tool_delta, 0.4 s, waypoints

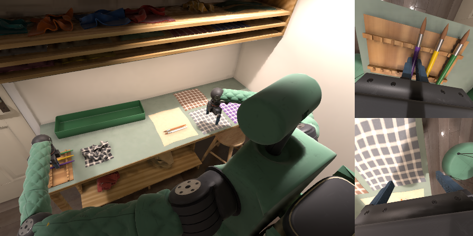R 291 936 1030, 0 100 -1, 44 0 -90, 110. L -675 1016 654, 0 100 0, -44 0 90, 11. Base. Camera 1045, 3 68 74, 100 -4 0

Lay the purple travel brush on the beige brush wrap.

R500500500500500502500 L498500492500500500497
